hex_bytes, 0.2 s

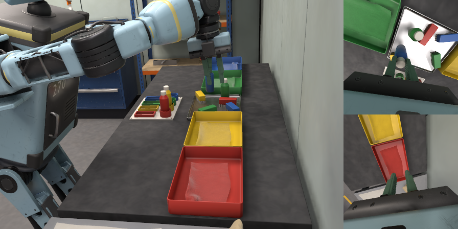R 98 299 922, 13 99 -3, 98 -13 -17, 24. L 140 457 1566, -1 100 2, -4 2 -100, 23. Base. Camera 618, -3 39 92, 100 8 0

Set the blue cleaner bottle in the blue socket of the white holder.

800800800800800800C866DB7D37BB80A804895D70800800800
